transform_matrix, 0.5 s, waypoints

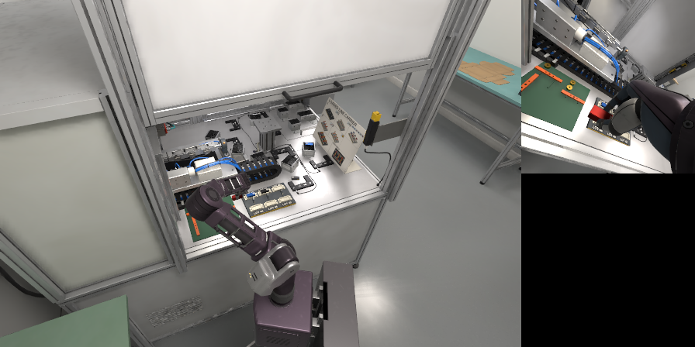R 286 -497 276, 1 0 -100, 33 -94 1, 7, tips 13 26 104, 13 53 106, 6 37 55, -8 36 48, -19 35 44. Base. Camera 49 358 1252, 11 -71 -69, -99 -15 0
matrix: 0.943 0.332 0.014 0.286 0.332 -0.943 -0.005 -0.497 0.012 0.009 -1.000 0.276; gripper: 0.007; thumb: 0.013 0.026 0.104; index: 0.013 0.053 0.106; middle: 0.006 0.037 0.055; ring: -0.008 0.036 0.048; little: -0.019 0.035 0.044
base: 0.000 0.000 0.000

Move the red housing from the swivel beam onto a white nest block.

matrix: 0.912 0.401 0.079 0.242 0.402 -0.916 0.009 -0.566 0.076 0.023 -0.997 0.212; gripper: 0.000; thumb: 0.013 0.036 0.102; index: 0.015 0.042 0.103; ring: -0.008 0.036 0.049; little: -0.018 0.035 0.043
